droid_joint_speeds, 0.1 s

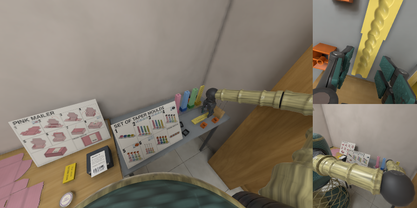R joints 111 68 47 103 -100 -68 -75, 692 -546 46, 8 -19 -98, 93 36 0, 51. Torso joints 605. Base. Camera 133 -13 720, 73 -11 -67, -15 -99 0

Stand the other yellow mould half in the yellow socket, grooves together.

[-0.08, -0.05, -0.05, -0.09, -0.01, 0.13, -0.02, 0.54, 0.000, 0.000, 0.000, 0.00]
